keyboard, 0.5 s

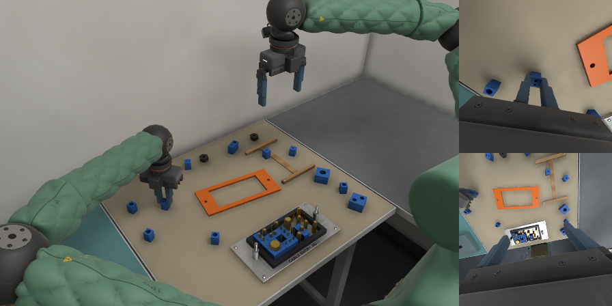R 123 511 909, 0 100 0, 80 0 60, 110. L -198 817 840, 0 100 0, 95 0 -31, 20. Camera 1653, -1 61 79, 100 1 0

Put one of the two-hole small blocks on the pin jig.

L> d20 r27 s7 q2 x20
